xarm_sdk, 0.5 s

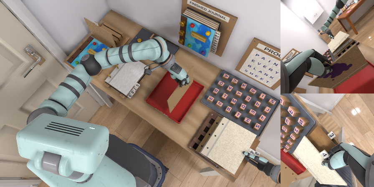R 408 -431 81, 7 99 -8, -1 -8 -100, 0, tips 12 35 104, 18 46 104, 5 45 105. L 508 -76 182, -1 -15 -99, -4 99 -15, 0, tips 12 -35 104, 20 -43 106, 5 -45 105. Base. Camera 163 -223 1029, 24 29 -92, 54 -83 -12
right.set_servo_cartesian([408.1, -431.0, 80.5, -94.9, 0.3, -3.9])
right.set_gripper_position(0)
right.move_thumb(12.3, 35.3, 103.7)
right.move_index(18.4, 45.7, 103.9)
right.move_middle(5.0, 44.7, 105.1)
left.set_servo_cartesian([507.5, -75.8, 181.8, -171.2, -0.9, -178.0])
left.set_gripper_position(0)
left.move_thumb(12.1, -34.5, 103.7)
left.move_index(20.5, -43.3, 105.5)
left.move_middle(5.3, -45.0, 104.7)
base.move(0.0, 0.0, 0.0)

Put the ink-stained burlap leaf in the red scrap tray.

right.set_servo_cartesian([408.1, -431.1, 80.6, -94.8, 0.3, -3.9])
right.move_thumb(14.5, 72.3, 78.7)
right.move_index(15.5, 27.9, 94.0)
right.move_middle(3.3, 22.8, 90.1)
left.set_servo_cartesian([507.7, -80.8, 177.1, -166.7, -1.6, -176.9])
left.move_thumb(21.4, -73.4, 74.7)
left.move_index(13.2, -21.2, 92.5)
left.move_middle(3.5, -26.0, 91.7)
